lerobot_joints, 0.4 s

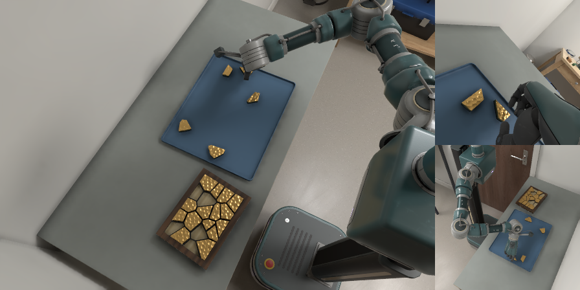R joints 73 62 -89 105 46 -96 119, 512 -353 892, -1 0 -100, 29 -96 0, 17, tips 17 24 106, 17 69 108, 6 44 74, -10 41 67, -21 39 60. Torso joints 711. Base. Camera 299 309 1759, 19 -38 -91, -89 -45 0
{"j1.pos": 72.8, "j2.pos": 62.2, "j3.pos": -89.3, "j4.pos": 105.1, "j5.pos": 45.8, "j6.pos": -96.1, "j7.pos": 118.9, "grip.pos": 18, "thumb_x.pos": 17.1, "thumb_y.pos": 24.1, "thumb_z.pos": 106.5, "index_x.pos": 17.0, "index_y.pos": 69.3, "index_z.pos": 107.9, "middle_x.pos": 6.3, "middle_y.pos": 43.8, "middle_z.pos": 73.7, "ring_x.pos": -9.8, "ring_y.pos": 40.8, "ring_z.pos": 66.5, "little_x.pos": -21.0, "little_y.pos": 39.0, "little_z.pos": 59.8, "t1.pos": 711.0, "forward.pos": 0.0, "left.pos": 0.0, "turn_left.pos": 0.0}

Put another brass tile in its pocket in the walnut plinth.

{"j1.pos": 72.7, "j2.pos": 61.9, "j3.pos": -90.7, "j4.pos": 102.9, "j5.pos": 45.7, "j6.pos": -95.1, "j7.pos": 120.2, "grip.pos": 18, "thumb_x.pos": 17.3, "thumb_y.pos": 23.9, "thumb_z.pos": 106.8, "index_x.pos": 17.0, "index_y.pos": 69.3, "index_z.pos": 107.9, "middle_x.pos": 6.3, "middle_y.pos": 43.9, "middle_z.pos": 73.2, "ring_x.pos": -9.8, "ring_y.pos": 40.8, "ring_z.pos": 66.5, "little_x.pos": -21.6, "little_y.pos": 39.1, "little_z.pos": 59.3, "t1.pos": 710.9, "forward.pos": 0.0, "left.pos": 0.1, "turn_left.pos": 0.0}
